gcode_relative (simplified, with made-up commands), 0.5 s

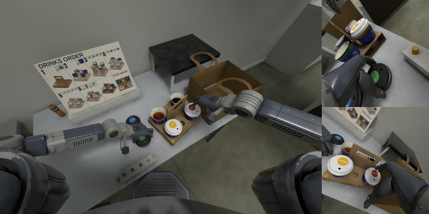R 417 -199 202, 0 0 -100, 88 47 0, 96, tips 15 -12 123, 24 106 124, 7 106 125, -10 40 66, -21 39 60. L 354 104 21, 0 0 -100, -40 92 0, 89, tips 15 6 124, 24 -97 125, 6 -99 125, -10 -40 61, -21 -40 55. Base. Head 0 56. Camera 104 -1 721, 56 0 -83, 0 -100 0

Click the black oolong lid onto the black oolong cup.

T1 G91 G1 X0.3 Y0.1 Z-0.1
T2 G91 G1 X18.0 Y-14.5 Z94.2 A-0.1 B0.0 C1.4 S74.5
